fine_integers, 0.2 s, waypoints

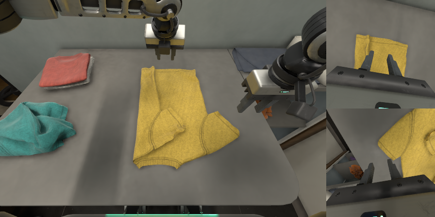R 340 -239 880, 14 -1 -99, 0 100 0, 39. L 559 -9 901, 45 -3 -89, -7 -100 0, 39. Base. Head 0 53. Camera 115 0 1172, 61 0 -80, 0 -100 0
33988,-23851,87989,40,30007,-73,3895,55926,-949,90098,30387,-1072,7237,3857,0,0,0,-5,9190

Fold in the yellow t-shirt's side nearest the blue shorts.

33571,-23665,86996,41,30001,-66,3895,56906,-4261,88999,30197,-1404,7765,3857,1,-6,0,10,9190
